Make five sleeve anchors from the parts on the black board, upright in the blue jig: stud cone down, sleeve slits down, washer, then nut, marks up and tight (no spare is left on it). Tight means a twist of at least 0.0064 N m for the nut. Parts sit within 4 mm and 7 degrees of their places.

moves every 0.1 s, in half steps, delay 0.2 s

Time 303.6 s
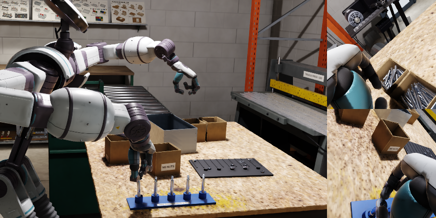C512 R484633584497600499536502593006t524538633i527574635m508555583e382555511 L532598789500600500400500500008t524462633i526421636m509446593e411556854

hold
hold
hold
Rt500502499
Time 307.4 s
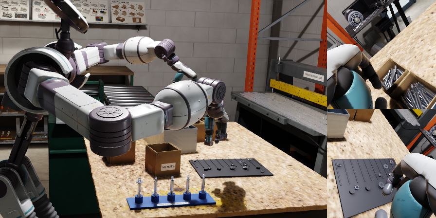C512 R556619648496600498557504582017t524532633i526585635m508554593e470580543 L532598789500600500400500500008t524462633i526421636m509446593e411557854

R577538570499508496500e560514573
R565558557499508496500e545518562
R545568540500508497500e527524543
R526572522500506497500
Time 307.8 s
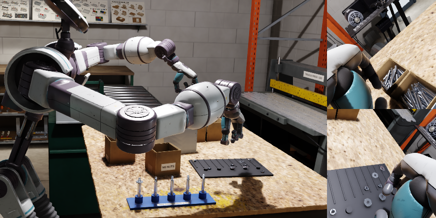C512 R572626663496600497561504579017t524532633i526585635m508554593e484582559 L532598790500600500400500500008t524462633i526421636m509446593e411556854

R512560507
R503542500
R499522496
hold
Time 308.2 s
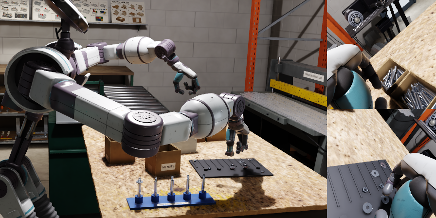C512 R576638666497600497563504577017t524532633i526585635m508554593e486588563 L532597789500600500400500500008t524462633i526421636m509446593e411557854

R500500500
hold
hold
R498512504
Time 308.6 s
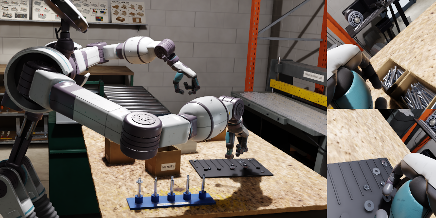C512 R575639666497600497563504577017t524532633i526585635m508554593e486588562 L532598789500600500400500500008t524462633i526421636m509446593e411557854

R497522508
R497534511
R500536511
R498538510
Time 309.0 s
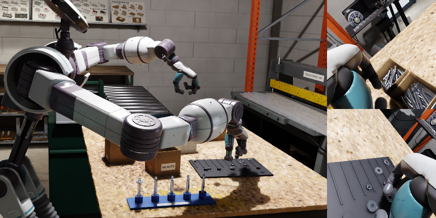C512 R575643667497600498563504577017t524532633i526585635m508554593e486590563 L532598789500600500400500500008t524462633i526421636m509446593e411557854

R498530507
R500520503
R499514501
R499510499
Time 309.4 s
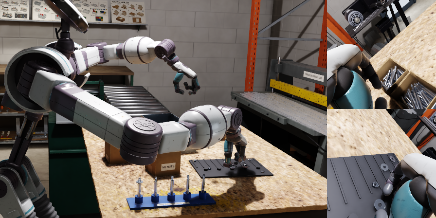C512 R575649668497600498563504577017t524532633i526585635m508554593e485594565 L532598789500600500400500500008t524462633i526421636m509446593e411557854

R500506500
R500502500e501494499
hold
R500500500
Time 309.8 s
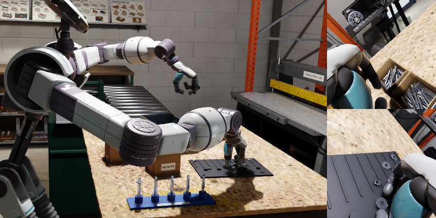C512 R575651668497600498563504577017t524532633i526585635m508554593e485594565 L532598789500600500400500500008t524462633i526421636m509446593e411557854

hold
Rt500501500i500498500
Rt500505500i500495500
hold
Ri501495500
Ri501495500
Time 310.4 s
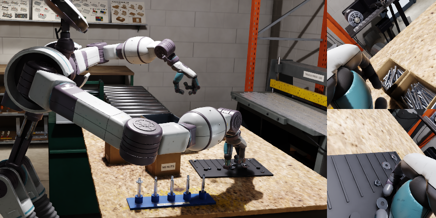C512 R575651668497600498563504577013t524534633i526582635m508554593e485594564 L532598789500600500400500500008t524462633i526421636m509446593e411557854

Rt500501500i501495500
Rt500502500i500495500
Rt500503500i500495500
Rt500499500i500499500
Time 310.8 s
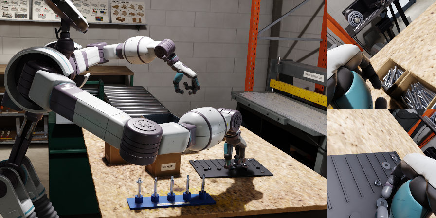C512 R575651668497600498563504577008t524537633i527576635m508554593e485594564 L532598789500600500400500500008t524462633i526421636m509446593e411557854

Rt500502498i500498498m500500498
Rm500499496
Rt500504499i500497499
Rm500500496
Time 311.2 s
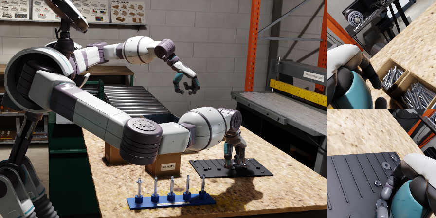C512 R575651668497600498563504577007t524537633i527574635m508554592e485594564 L532598789500600500400500500008t524462633i526421636m509446593e411557854

Rm500500496
Rm500500496
Rm500500496
R500496500
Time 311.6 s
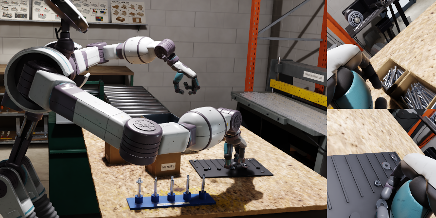C512 R575651668497600498563504577006t524537633i527574635m508554586e485594564 L532598789500600500400500500008t524462633i526421636m509446593e411557854

R500492500
R500484500
R500478500m500501499
R499462499
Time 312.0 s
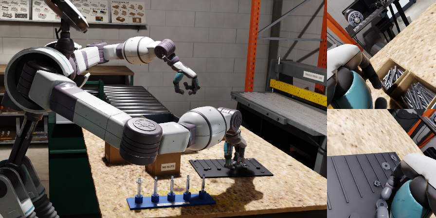C512 R575650668497600498563504577006t524538633i527574635m509554583e486593564 L532598789500600500400500500008t524462633i526421636m509446593e411557854

R495446494501498501500
R485422481503496503500
R473410465504496507500e484458463
R459406448505494509500e473456451
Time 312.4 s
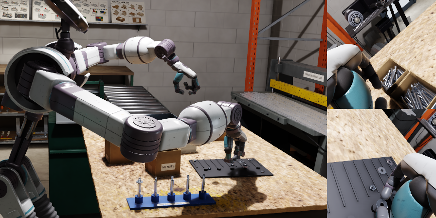C512 R574640668497600498563503578007t524538633i527574635m508555582e485589562 L532598789500600500400500500008t524462633i526421636m509446593e411557854

R448414436507492510500e462466442
R439440423508492512500e448480433
R429470413508492514500e434492427
R424490407508492514500e425496425
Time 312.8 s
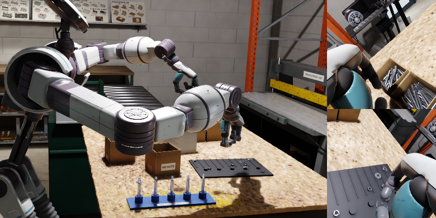C512 R566623659493600501559503580007t524538633i527574635m508555582e480582553 L532597789500600500400500500008t524462633i526421636m509446593e411556854

R421498404508492514500e419498428
R421500404508492514500e416496434
R421502404508490514500e414494438
R421502404508490514500e414490444
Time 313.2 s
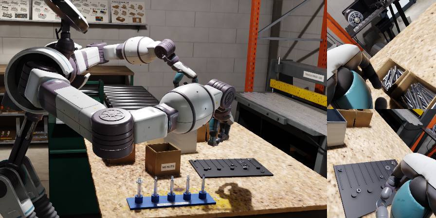C512 R548619638484598507554503584007t524538633i527574635m508555582e460581534 L532598789500600500400500500008t524462633i526421636m509446593e411557854

R420506405507492516500e415486448
R422500406507492513500
R422504406508492514500
R421502404508490514500
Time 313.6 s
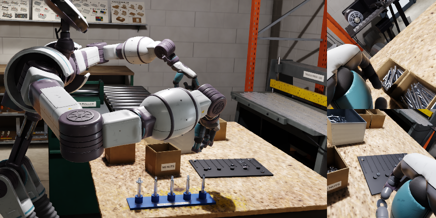C512 R531619618475596511548502587007t524538633i527574635m508555582e441578523 L532598789500600500400500500008t524462633i526421636m509446593e411557854

R421502404507490516500
R424504407507490516500
R428508411507490516500
R441522429508490517500
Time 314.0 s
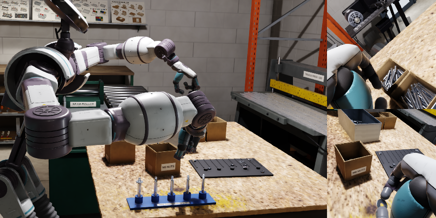C512 R514619599466593514542501591007t524538633i527574635m508555582e422573515 L532597789501600500400501500008t524462633i526421636m509446593e411557854

R461538449506490519500
R481546474505492514500
R496540490
R500526500
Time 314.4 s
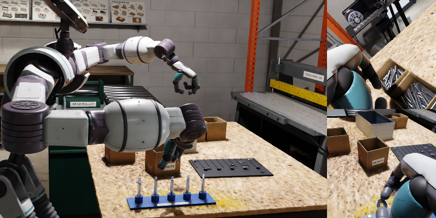C512 R502624585456588517536500593007t524538633i527574635m508555582e416572514 L532597789501600500400501500008t524462633i526421636m509446593e411557854

hold
hold
R499500499
hold
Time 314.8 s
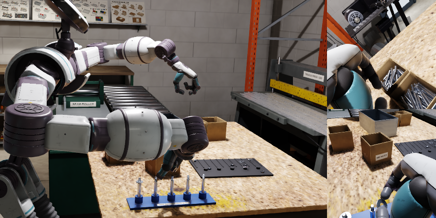C512 R502628585454587517535500594007t524538633i527574635m508555582e417573514 L532598789500600500400500500008t524462633i526421636m509446593e411557854

hold
hold
R501500499
hold
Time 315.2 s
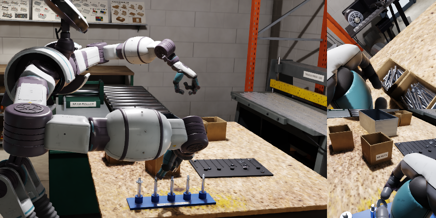C512 R502628585454587517535500594007t524538633i527574635m508555582e417573514 L532598789500600500400500500008t524462633i526421636m509446593e411557854

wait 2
R496502501499502496500
R491502503499504487500
R486502502502508482500
R484502504503508480500
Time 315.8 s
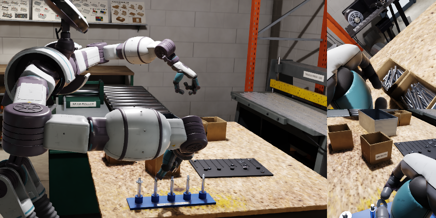C512 R502629585458589517536500593007t524538633i527574635m508555582e414572513 L532598789500600500400500500008t524462633i526421636m509446593e411557854

R487502504
R490502504
R493506504
R494508503
